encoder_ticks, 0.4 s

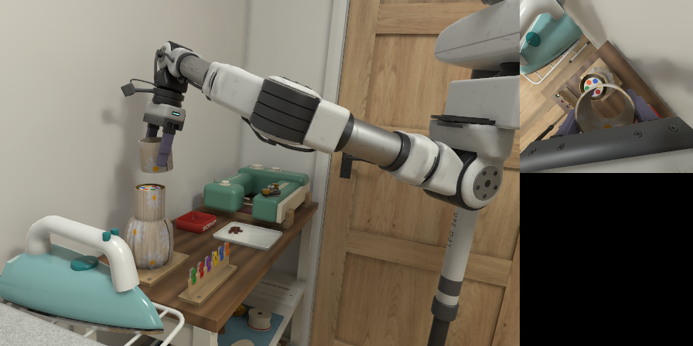R joints -20 105 81 72 91 102 -91, 845 -155 250, 17 12 -98, 62 -78 1, 71. Torso joints 627. Camera 618 629 401, -2 -98 -21, -100 0 7
1825,3240,2974,2869,3080,3214,1014,71,627

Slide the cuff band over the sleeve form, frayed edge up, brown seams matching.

1782,3226,2987,2872,3077,3223,888,66,627
